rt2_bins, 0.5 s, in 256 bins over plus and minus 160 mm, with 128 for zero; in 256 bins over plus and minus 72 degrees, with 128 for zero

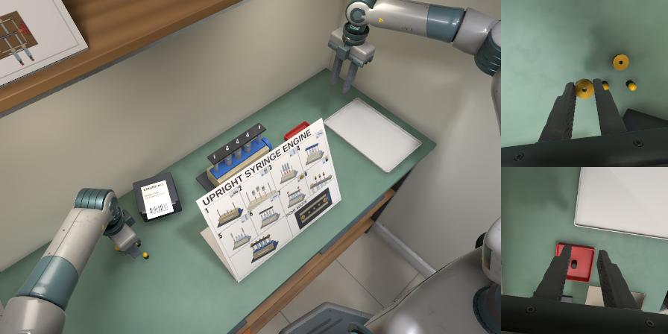R 718 -324 220, 0 0 -100, -98 -18 0, 38. L 592 453 76, 0 0 -100, 95 31 0, 26. Base. Camera 138 333 977, 49 -27 -83, -49 -87 0

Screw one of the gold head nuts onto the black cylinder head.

0 128 128 128 128 128 128 179 142 78 181 128 129 162 255 128 128 128
